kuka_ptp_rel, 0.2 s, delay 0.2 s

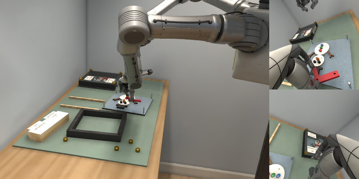R joints 106 40 -118 87 -109 44 -91, 703 -101 212, 0 0 -100, 100 -9 0, 14, tips 16 29 122, 18 72 124, 7 47 80, -10 44 71. L joints 82 55 -121 108 4 -19 103, 592 120 95, -5 -10 -99, -79 62 -2, 23, tips 15 -23 122, 17 -77 124, 7 -49 68, -11 -46 61. Torso joints 799. Base. Camera -32 1288 635, 43 -83 -35, -88 -47 6

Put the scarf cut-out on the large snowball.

R: PTP_REL {A1 0.06, A2 0.01, A3 0.00, A4 0.12, A5 -0.07, A6 0.06, A7 0.12}
R: GRIP(14.5)
L: PTP_REL {A1 0.80, A2 -8.51, A3 -2.21, A4 -13.91, A5 1.84, A6 13.25, A7 -4.26}
L: GRIP(8.4)
